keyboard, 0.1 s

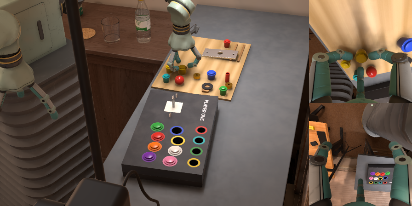R -365 747 944, 0 100 0, 67 0 74, 142, tips 0 -82 147, 71 41 147, -71 41 147. L 55 985 1474, 0 100 0, 99 0 -17, 41, tips 0 29 133, 24 -14 133, -25 -14 133. Base. Camera 1022, -3 61 79, 100 5 0

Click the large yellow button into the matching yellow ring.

L> d1 f2 s1 x8 thumb 0 -5 0 index -2 2 0 middle 2 1 0
